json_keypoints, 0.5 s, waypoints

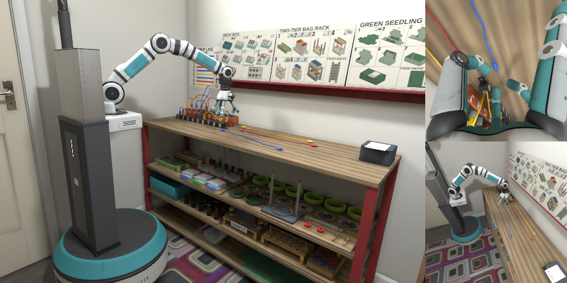R 635 -270 887, -1 -3 -100, -22 97 -3, 41, tips 0 -28 133, 111 -36 131, 17 23 133, -17 23 133, -112 -36 130. Base. Camera -622 -1312 1173, 71 65 -27, 68 -74 2
{"arm": {"points": [635.8, -266.0, 1006.9, 641.6, -299.3, 887.8, 628.0, -240.0, 886.2], "thumb": [0.0, -27.8, 132.8], "index": [111.4, -36.2, 130.5], "middle": [17.0, 23.3, 132.8], "ring": [-16.8, 23.2, 132.9], "little": [-111.9, -36.3, 130.1]}, "base": [0.0, 0.0, 0.000]}

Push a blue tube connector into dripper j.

{"arm": {"points": [653.0, -272.2, 897.8, 659.7, -302.0, 777.9, 647.2, -242.7, 777.7], "thumb": [0.0, -27.7, 132.8], "index": [112.9, -36.9, 129.2], "middle": [16.9, 23.1, 132.7], "ring": [-16.1, 23.3, 132.8], "little": [-113.6, -36.8, 128.4]}, "base": [0.1, -0.1, 0.000]}
